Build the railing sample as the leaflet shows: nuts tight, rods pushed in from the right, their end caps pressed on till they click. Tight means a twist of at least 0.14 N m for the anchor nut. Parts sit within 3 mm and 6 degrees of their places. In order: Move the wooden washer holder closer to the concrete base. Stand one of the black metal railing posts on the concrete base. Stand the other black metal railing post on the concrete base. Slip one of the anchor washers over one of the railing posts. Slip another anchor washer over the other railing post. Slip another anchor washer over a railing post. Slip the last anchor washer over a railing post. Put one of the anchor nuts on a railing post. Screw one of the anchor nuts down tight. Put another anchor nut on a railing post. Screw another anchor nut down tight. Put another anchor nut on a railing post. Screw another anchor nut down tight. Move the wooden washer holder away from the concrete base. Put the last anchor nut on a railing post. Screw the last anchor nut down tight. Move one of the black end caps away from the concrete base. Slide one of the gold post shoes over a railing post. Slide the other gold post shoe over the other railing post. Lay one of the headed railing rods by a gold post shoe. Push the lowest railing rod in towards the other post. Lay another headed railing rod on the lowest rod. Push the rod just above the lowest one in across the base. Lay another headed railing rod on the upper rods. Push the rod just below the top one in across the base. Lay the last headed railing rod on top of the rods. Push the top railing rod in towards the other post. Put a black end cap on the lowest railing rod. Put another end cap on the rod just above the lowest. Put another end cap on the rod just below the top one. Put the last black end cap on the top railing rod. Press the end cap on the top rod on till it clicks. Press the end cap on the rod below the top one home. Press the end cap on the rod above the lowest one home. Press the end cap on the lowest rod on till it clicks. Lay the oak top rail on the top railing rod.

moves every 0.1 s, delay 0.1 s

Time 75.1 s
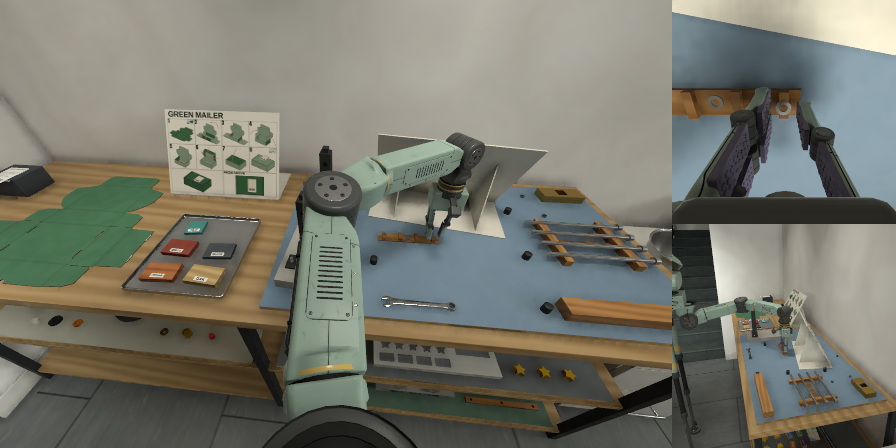C542 R575625385500600500600500491024e501564334

R500507499
hold
R500501499
R500500499500500500488
hold
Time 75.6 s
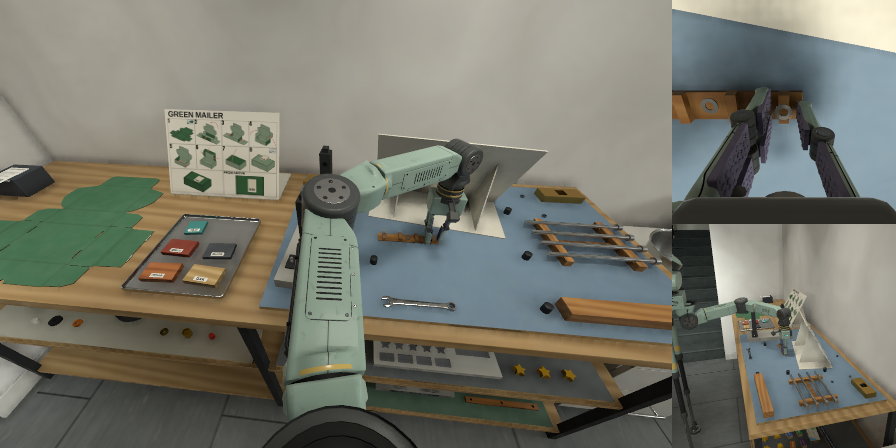C542 R575628385500600500600500491024e500566335

hold
hold
hold
hold
R499492501
R495484502
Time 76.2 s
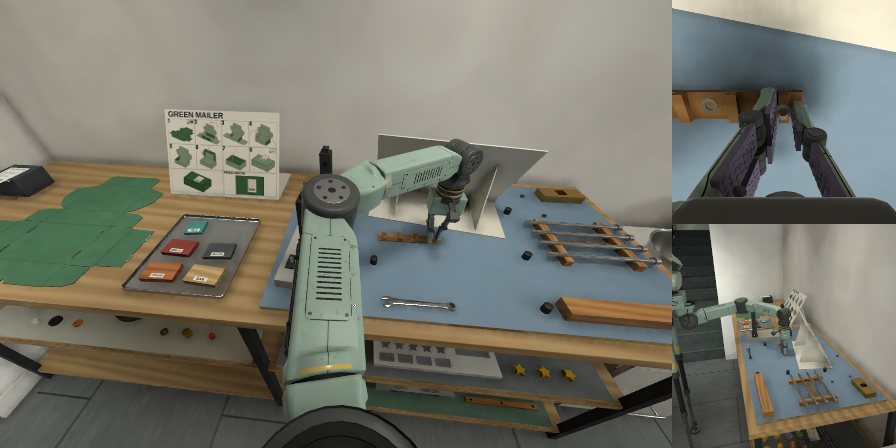C542 R575628385500600500600500491014e500565334

R480480508501500501500
R464480514501501502500
R455482518500502503500
R452484519500502503500
R451486519500502503500
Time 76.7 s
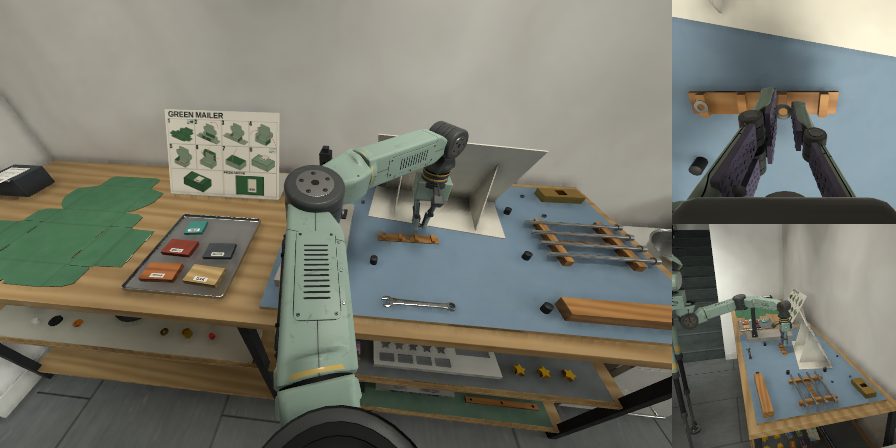C542 R561618390498600501599503489013e493560333

R450488519500502503500
R451491519500502503500
R449493520501501503500
R449498519501501503500
R451502519500502503500
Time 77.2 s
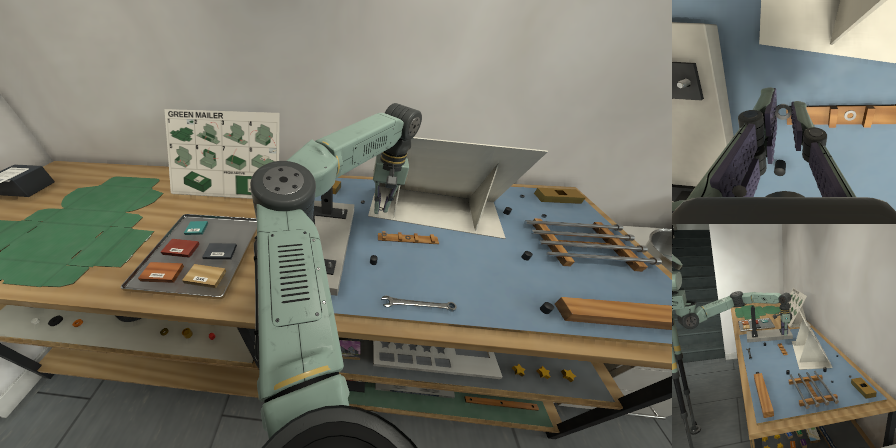C542 R534612401493600501599507486013e481558330

R455507517500502503500
R463509514
R474508510501501502500
R483506507
R491504504
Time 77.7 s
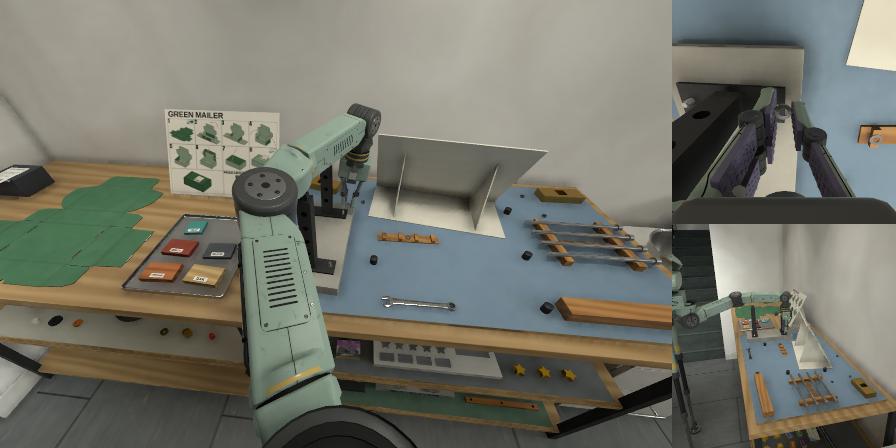C542 R512615409489599502598511483013e475560329

R496502502
hold
R500500500
hold
hold
Re502493500
